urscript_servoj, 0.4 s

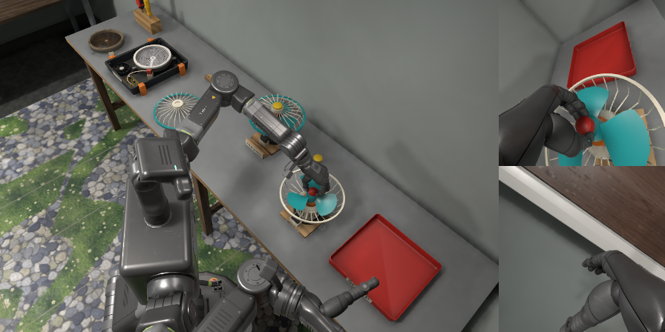R joints 13 132 27 131 -131 82 7, 399 -348 677, 99 3 12, 3 -100 2, 96, tips 15 -12 123, 21 106 124, 4 106 125, -13 107 122, -28 104 102. L joints 106 58 -116 109 76 -40 29, 491 219 173, 0 0 -100, -87 50 0, 24, tips 16 -27 124, 23 -66 125, 6 -67 125, -10 -41 58, -21 -40 52. Torso joints 328. Base. Camera 155 -478 1298, 9 59 -80, 99 -13 1
servoj([0.2290, 2.3064, 0.4673, 2.2911, -2.2785, 1.4226, 0.1193]) # right
rq_move(0) # right
set_thumb([0.015, -0.012, 0.123]) # right
set_index([0.021, 0.106, 0.124]) # right
set_middle([0.004, 0.106, 0.125]) # right
set_ring([-0.013, 0.107, 0.122]) # right
set_little([-0.028, 0.104, 0.102]) # right
servoj([1.8445, 1.0068, -2.0294, 1.8989, 1.3185, -0.7062, 0.5069]) # left
rq_move(190) # left
set_thumb([0.016, -0.027, 0.124]) # left
set_index([0.023, -0.066, 0.125]) # left
set_middle([0.006, -0.067, 0.125]) # left
set_ring([-0.010, -0.041, 0.058]) # left
set_little([-0.021, -0.040, 0.052]) # left
set_torso([0.328])
set_base([0.000, 0.000, 0.0000])

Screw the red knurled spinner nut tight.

servoj([0.2376, 2.3122, 0.4756, 2.2737, -2.2626, 1.4146, 0.1018]) # right
servoj([1.6854, 1.0010, -1.8046, 1.6780, 1.9282, -0.8269, -0.5403]) # left
rq_move(230) # left
set_thumb([0.014, -0.041, 0.120]) # left
set_index([0.022, -0.059, 0.123]) # left
set_middle([0.006, -0.060, 0.123]) # left
set_ring([-0.011, -0.042, 0.056]) # left
set_little([-0.021, -0.041, 0.051]) # left
set_torso([0.322])
set_base([0.000, 0.000, 0.0001])
